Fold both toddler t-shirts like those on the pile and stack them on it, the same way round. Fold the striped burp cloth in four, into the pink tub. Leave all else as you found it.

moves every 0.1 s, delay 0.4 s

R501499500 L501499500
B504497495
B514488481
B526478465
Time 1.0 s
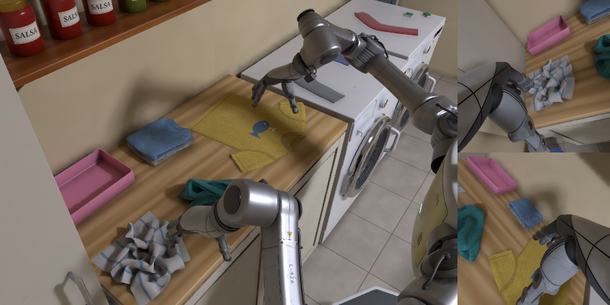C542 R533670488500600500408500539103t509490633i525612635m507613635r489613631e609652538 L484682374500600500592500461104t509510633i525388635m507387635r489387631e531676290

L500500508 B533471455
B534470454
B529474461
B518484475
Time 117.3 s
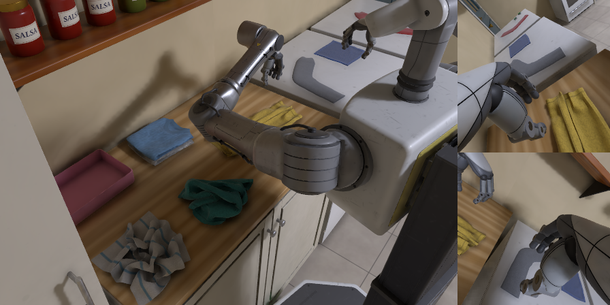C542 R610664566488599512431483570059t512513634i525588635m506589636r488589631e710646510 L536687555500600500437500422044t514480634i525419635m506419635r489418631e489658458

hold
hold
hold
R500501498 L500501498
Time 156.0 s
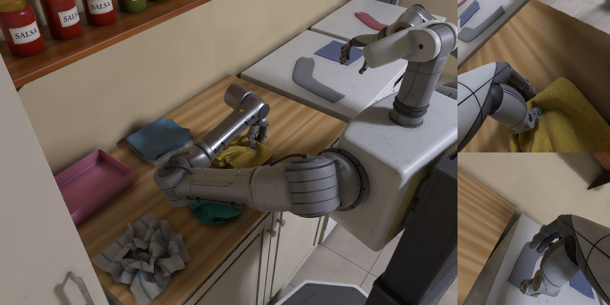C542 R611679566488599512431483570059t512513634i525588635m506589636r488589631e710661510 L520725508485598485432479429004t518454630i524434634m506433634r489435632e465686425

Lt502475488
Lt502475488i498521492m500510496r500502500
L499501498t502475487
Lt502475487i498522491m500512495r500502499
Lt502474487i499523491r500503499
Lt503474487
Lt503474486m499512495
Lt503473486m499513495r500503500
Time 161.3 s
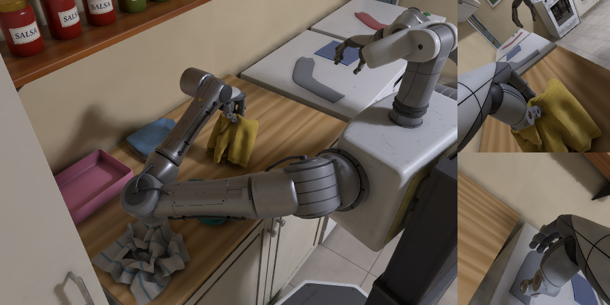C542 R605680566483598514426478563059t512513634i525588635m506589636r488589631e708663512 L503688498511599511432515429000t518452631i520435636m506438635r489443632e451676400

R488500498501498501500 L488488511504500497500t503472485
R487500498501498501500 L488489512504500497500t503472485
R486499498501498501500 L488492512504500497500t503472485
R486499498501498502500 L487494511503500497500t503472485
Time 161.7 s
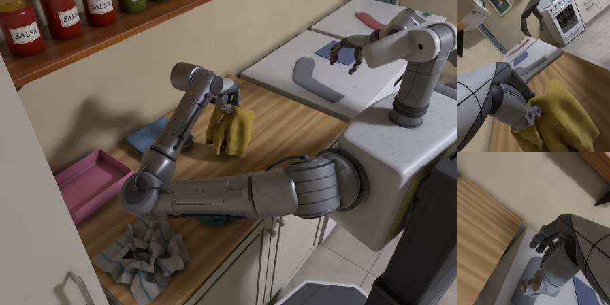C542 R601680565481597515424476560059t512513634i525588635m506589636r488589631e706663514 L499682502516597516432522430000t518452631i520435636m506438635r489443632e451674401

R485500497501498502500 L488496511503500497500t503472485
R485500497501498501500 L489497511503500498500t503472485
R484499497501497501500 L489498511503500498500t503472485
R483499497 L488498512502500498500t503472485
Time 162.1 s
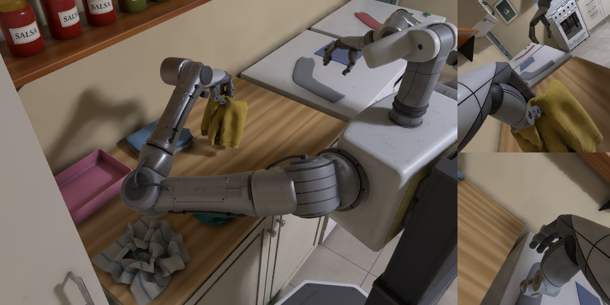C542 R595680565479597516423474558059t512513634i525588635m506589636r488589631e703663517 L494678508520596521433529432000t518452631i520435636m506438635r489443632e451674404

R483500498500498501500 L488498512502500498500t503472485
R482500498501498502500 L488498512502500498500t503472485
R481500497501498502500 L488499512503500498500t503472485r500501500
R481500496501498501500 L488499513t503472485
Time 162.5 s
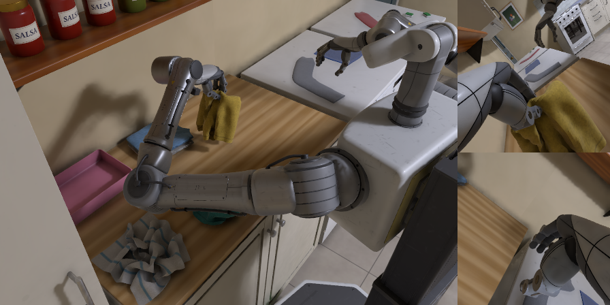C542 R588681565477596516421472555059t512513634i525588635m506589636r488589631e700664521 L489677513524594524434534433000t518452631i520435636m506438635r489443632e452674407

R481500497501498501500 L488498513502500499500t503472485
R480500498501497502500e481513511 L488498514503501498500t503472485
R480500498501497502500e479513511 L488499514503500498500t503472485
R479500497501498501500e480512511 L488499514502500498500t503472485
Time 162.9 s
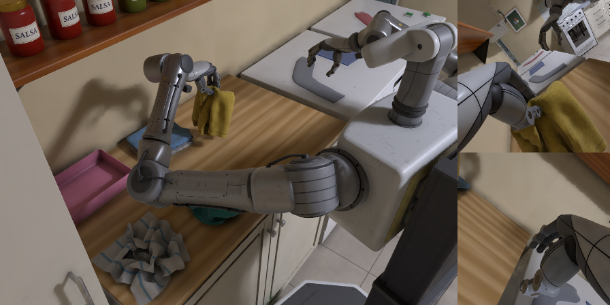C542 R580681564475595516420470552059t512513634i525588635m506589636r488589631e694665526 L484676519527592527435538434000t518452631i520435636m506438635r489443632e454674411

R479500497501498501500 L487498514502500498500t503472485m500512494
R478499497501498501500 L488499514503500498500t503472485
R478500497501498502500 L488499515503500498500t503472485
R480500497501498502500 L488499514t503472485
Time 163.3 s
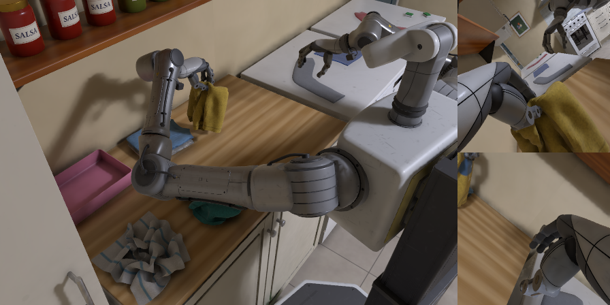C542 R571682564473595516419468549059t512513634i525588635m506589636r488589631e687669530 L479676526530591529435542436000t518452631i520435636m506438636r489444632e455673417

R488500498 L493499507t503472485i501526489
R496498498 Lt503472485
Lt503472485
Lt503472484
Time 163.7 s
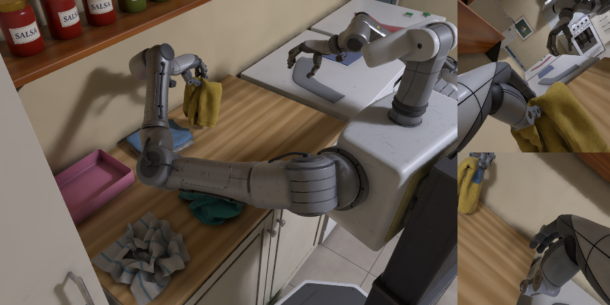C542 R562682563471594516418467546059t512513634i525588635m506589636r488589631e678673535 L474676533533589532437546438000t518452631i520435636m506438636r489444632e458671424

L500499499t503472484
Lt503472484
R499500499 L500499499500500499500t503472485
Lt503472485
